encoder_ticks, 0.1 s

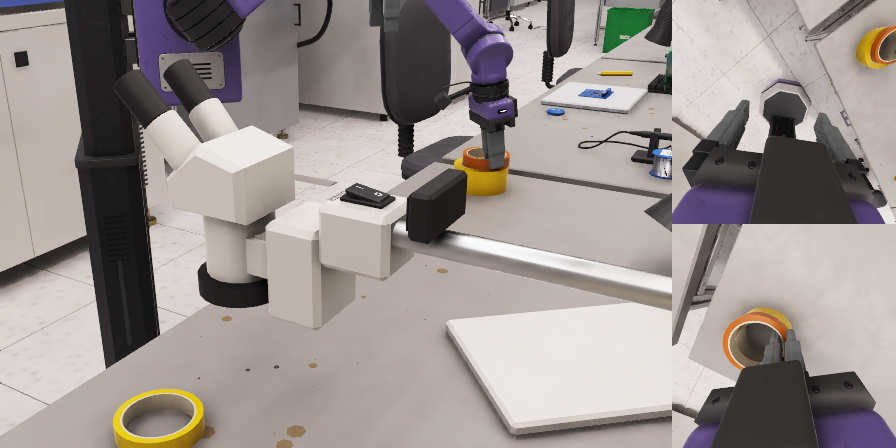R joints 126 -14 -9 86 36 -39 -3, 592 -216 67, 15 0 -99, 0 -100 0, 9. L joints 158 5 31 101 4 -75 56, 462 85 287, 0 0 -100, 0 -100 0, 94. Torso joints 683. Camera -23 -1446 482, 22 90 -38, 97 -24 0
3482,1890,1950,3027,2459,1602,2008,9,3848,2109,2398,3194,2093,1193,2688,94,683

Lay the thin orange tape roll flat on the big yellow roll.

3501,1900,1972,3058,2426,1624,2018,0,3848,2108,2398,3194,2093,1193,2688,94,684
